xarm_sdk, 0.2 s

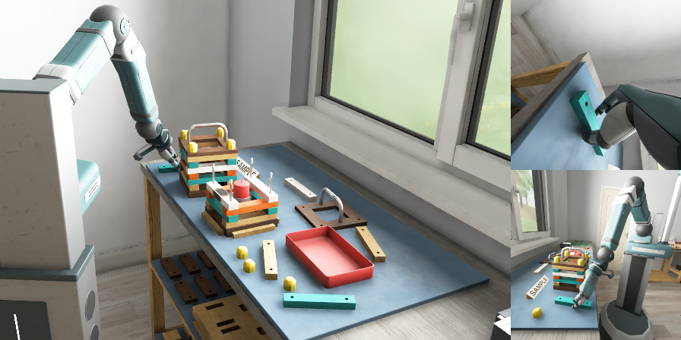R 630 -208 27, 16 -52 -84, 96 29 0, 16, tips 15 25 124, 15 68 125, 7 45 63. Base. Camera -1038 -483 714, 92 1 -38, 2 -100 3
arm.set_servo_cartesian([629.6, -208.0, 26.7, 179.7, 32.6, 106.6])
arm.set_gripper_position(141)
arm.move_thumb(14.7, 25.2, 124.1)
arm.move_index(15.2, 67.7, 125.3)
arm.move_middle(6.6, 44.6, 62.9)
base.move(0.0, 0.0, 0.0)

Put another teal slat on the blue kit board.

arm.set_servo_cartesian([629.7, -207.9, 27.0, 179.8, 32.7, 106.5])
arm.set_gripper_position(211)
arm.move_thumb(14.7, 19.7, 124.2)
arm.move_index(15.2, 73.8, 125.3)
arm.move_middle(6.6, 44.1, 68.4)
